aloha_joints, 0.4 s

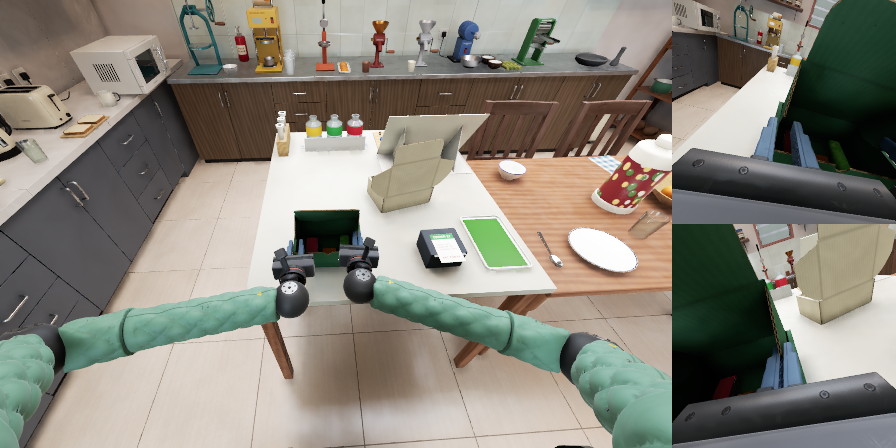R joints 30 37 -68 117 -38 -73 86, 721 -91 105, 98 -6 -18, -6 -100 -4, 2. L joints 39 42 -81 121 -36 -79 93, 687 97 112, 98 2 -18, 3 -100 4, 20. Torso joints 783. Base. Head -2 45. Camera 143 -3 744, 70 -3 -71, -4 -100 0
[0.678, 0.724, -1.411, 2.118, -0.630, -1.376, 1.627, 0.18, 0.524, 0.641, -1.186, 2.042, -0.657, -1.280, 1.506, 0.02, 0.783, 0.000, 0.000, 0.000, -0.037, 0.782]

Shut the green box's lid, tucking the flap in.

[0.762, 0.883, -1.419, 2.192, -0.415, -1.259, 1.505, 0.18, 0.524, 0.640, -1.187, 2.038, -0.657, -1.278, 1.508, 0.01, 0.784, 0.000, 0.000, 0.000, -0.040, 0.781]
